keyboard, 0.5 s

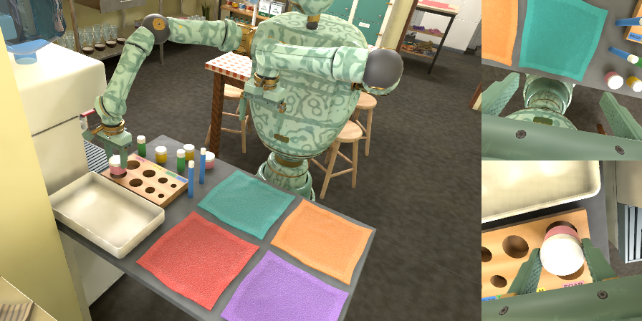R -340 734 957, -1 100 -1, -86 0 50, 53. L 113 520 930, 0 100 0, -87 0 50, 110. Base. Camera 816, 6 58 81, 99 -11 0

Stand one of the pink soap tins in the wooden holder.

R> f8 s2 x4
